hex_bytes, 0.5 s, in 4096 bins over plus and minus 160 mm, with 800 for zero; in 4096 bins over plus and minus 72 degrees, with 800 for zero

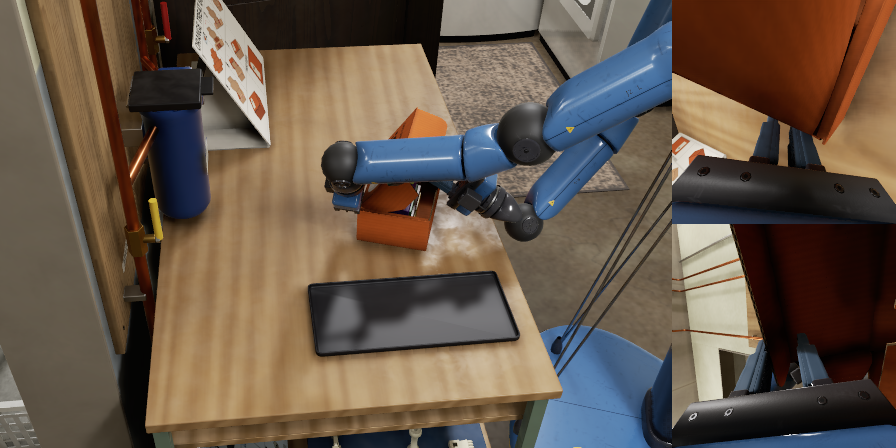R 194 880 1222, -84 -50 19, -49 87 12, 33. L 52 976 1229, 13 81 58, -18 59 -79, 16. Base. Camera 1822, 1 65 76, 100 -1 0

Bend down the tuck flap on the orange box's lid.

7FF8077FE8008008004C4800800800800800800D49800800800
